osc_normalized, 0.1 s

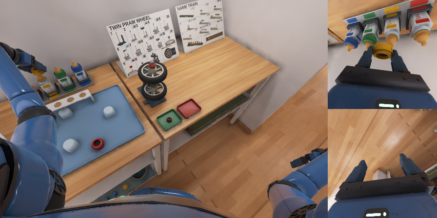R 367 -642 710, 0 0 -100, 0 100 0, 94. L 595 695 970, 48 13 -87, -26 96 -1, 52. Base. Head 7 55. Camera 102 9 1447, 57 7 -82, 12 -99 0

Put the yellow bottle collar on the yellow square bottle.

[0.000, 0.000, 0.000, 0.000, 0.000, 0.000, -1.00, 0.004, 0.049, -0.009, 0.000, 0.000, 0.000, 0.06, 0.000, 0.000, 0.000, 0.000, 0.000]
